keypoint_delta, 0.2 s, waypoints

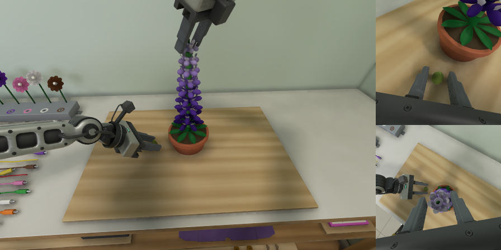R 2 131 410, -35 88 31, 67 0 74, 43. L -108 428 389, 62 67 41, 55 0 -84, 34. Base. Head -11 42. Camera 460, 0 67 74, 100 0 0

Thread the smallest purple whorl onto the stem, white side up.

R500500500490499489510499511 L500500500489499517512499482 B500500500
